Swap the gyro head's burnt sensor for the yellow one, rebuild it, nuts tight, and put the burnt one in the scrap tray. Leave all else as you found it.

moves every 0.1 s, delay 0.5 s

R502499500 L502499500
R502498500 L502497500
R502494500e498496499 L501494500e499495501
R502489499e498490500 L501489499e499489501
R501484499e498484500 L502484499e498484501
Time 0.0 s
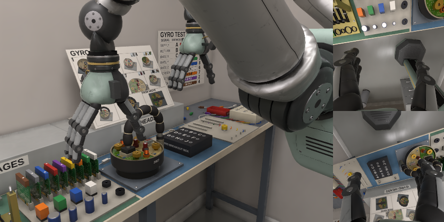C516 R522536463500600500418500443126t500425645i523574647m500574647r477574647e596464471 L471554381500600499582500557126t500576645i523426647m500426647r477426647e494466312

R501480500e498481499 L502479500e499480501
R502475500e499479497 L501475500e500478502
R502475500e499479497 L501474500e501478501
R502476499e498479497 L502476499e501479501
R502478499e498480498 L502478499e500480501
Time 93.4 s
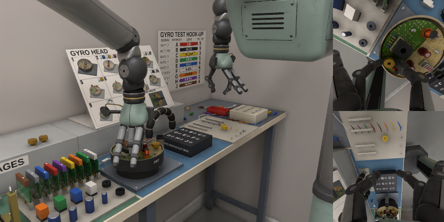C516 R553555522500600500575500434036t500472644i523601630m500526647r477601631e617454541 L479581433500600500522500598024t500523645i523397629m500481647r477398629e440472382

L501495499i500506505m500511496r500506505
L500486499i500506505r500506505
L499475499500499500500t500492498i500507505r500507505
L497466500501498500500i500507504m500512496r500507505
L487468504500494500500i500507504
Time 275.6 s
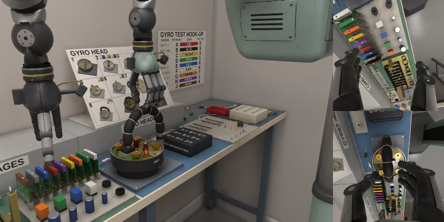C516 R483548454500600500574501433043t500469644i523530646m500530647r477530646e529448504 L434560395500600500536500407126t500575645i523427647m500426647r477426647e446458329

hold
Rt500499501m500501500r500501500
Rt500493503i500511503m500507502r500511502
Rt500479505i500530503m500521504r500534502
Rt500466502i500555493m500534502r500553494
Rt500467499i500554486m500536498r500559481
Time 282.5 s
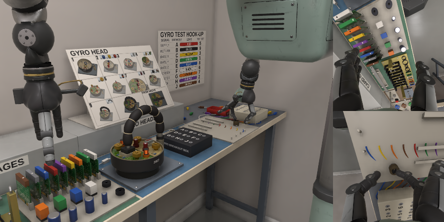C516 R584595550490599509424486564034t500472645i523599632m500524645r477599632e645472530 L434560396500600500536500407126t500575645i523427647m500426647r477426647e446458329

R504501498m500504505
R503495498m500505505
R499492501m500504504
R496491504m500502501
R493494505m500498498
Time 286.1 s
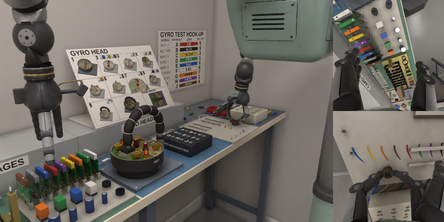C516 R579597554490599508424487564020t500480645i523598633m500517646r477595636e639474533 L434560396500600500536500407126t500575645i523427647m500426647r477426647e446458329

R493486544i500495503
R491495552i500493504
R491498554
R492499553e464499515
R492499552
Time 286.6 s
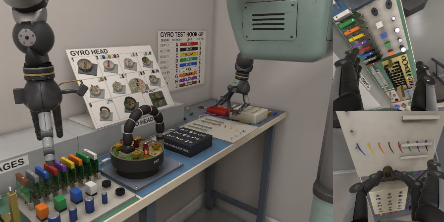C516 R579586556490599509424487564020t500480645i523589639m500517646r477586642e644471531 L434560396500600500536500407126t500575645i523427647m500426647r477426647e446458329

R491497552i500498501r500504497
R493500549
R495505537
R497510523
R500507510
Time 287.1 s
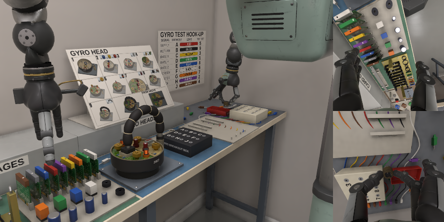C516 R574582587490599508424487564020t500480645i523581644m500517646r477584643e630471537 L434560396500600500536500407126t500575645i523427647m500426647r477426647e446458329

hold
hold
hold
R501510499501501500500
R500520499501502500500
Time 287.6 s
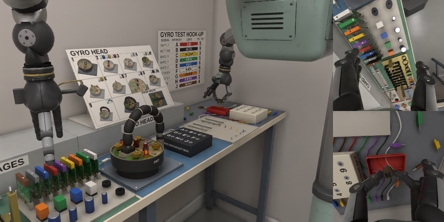C516 R571585607490599507424488564020t500480645i523580645m500517646r477583643e609476542 L434560396500600500536500407126t500575645i523427647m500426647r477426647e446458329

R500523498
R500520498
R501515499
R500511499
hold
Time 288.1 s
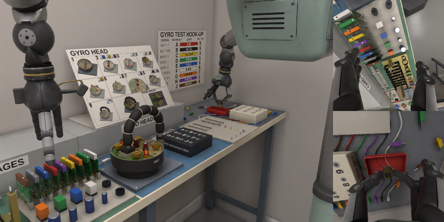C516 R571589607490599509425487564020t500480645i523580645m500517646r477583643e607478542 L434560396500600500536500407126t500575645i523427647m500426647r477426647e446458329

R500501498
hold
R500500499
hold
Rt500511496i500499500m500483493r500504497
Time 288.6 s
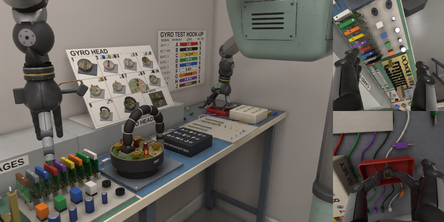C516 R571598608490599509425487565020t500480644i523580645m500517646r477583643e602485541 L434560396500600500536500407126t500575645i523427647m500426647r477426647e446458329

Rt500504499m500494498r500502499
Rt500499500i500501500m500500501r500501500
Ri500501500m500501500
Rt500499500
Rt500499500m500500499
Rt500497500i500504498m500503499r500503498
Rt500492500i500510494m500508500r500508495
Rt500489500i500513492m500511500r500513491
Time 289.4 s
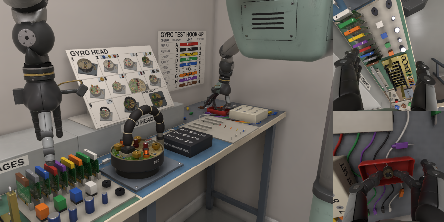C516 R571598607490599509425487565022t500479645i523579645m500519647r477584643e602486541 L434560396500600500536500407126t500575645i523427647m500426647r477426647e446458329

Rt500492500i500513492m500508500r500513491
Ri500512491r500509493
Ri500509493
R501498498i500506494r500505496
R501490498i500504497
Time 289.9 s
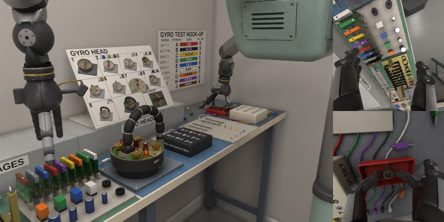C516 R571599607490599509425487565033t500474645i523586641m500524646r477589640e602486541 L434560396500600500536500407126t500575645i523427647m500426647r477426647e446458329

R500482499
R501476499r500502498
R502472498
R503463497499500500500r500502498e512477503
R506455494498500499500r500503497e514473503
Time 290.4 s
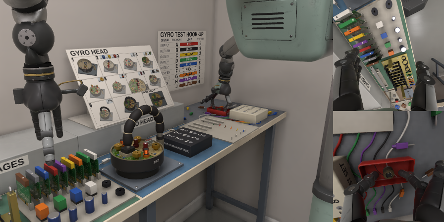C516 R571598607490599509425487565045t500468645i523600631m500530646r477600631e602485541 L434560396500600500536500407126t500575645i523427647m500426647r477426647e446458329

R513453488497501497500
R519456482496501495500
R522458480495500495500
R521462480495500495500
R517471484496500496500
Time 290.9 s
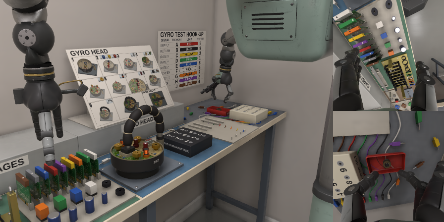C516 R572582607490599509425487565045t500468645i523602629m500531646r477600631e610476542 L434560396500600500536500407126t500575645i523427647m500426647r477426647e446458329

R511480489497500497500
R506490494
hold
hold
hold
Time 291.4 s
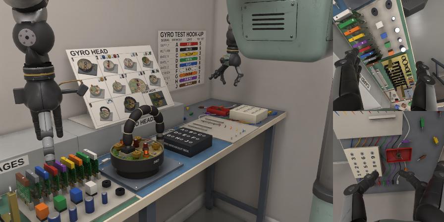C516 R581561598497600503425496566045t500468645i523602629m500531646r477601631e623465540 L434560396500600500536500407126t500575645i523427647m500426647r477426647e446458329

hold
hold
hold
hold
hold
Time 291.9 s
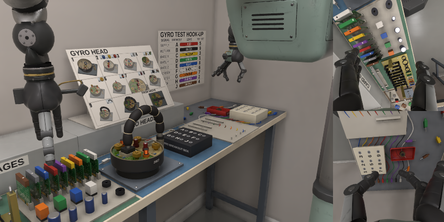C516 R584556596500600500425500566045t500468645i523602629m500531646r477601631e626463539 L434560396500600500536500407126t500575645i523427647m500426647r477426647e446458329

hold
hold
hold
hold
hold
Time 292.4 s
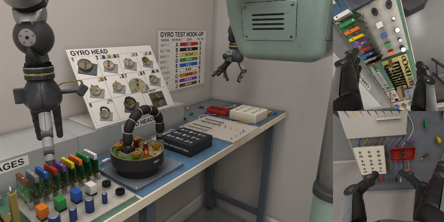C516 R584556596500600500425500566045t500468645i523602629m500531646r477601631e626463539 L434560396500600500536500407126t500575645i523427647m500426647r477426647e446458329

hold
hold
hold
hold
hold
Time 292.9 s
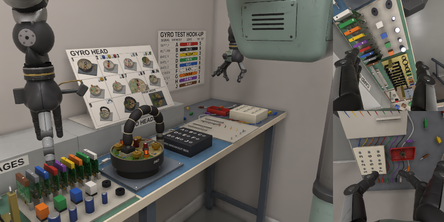C516 R584556596500600500425500566045t500468645i523602629m500531646r477601631e626463539 L434560396500600500536500407126t500575645i523427647m500426647r477426647e446458329

done
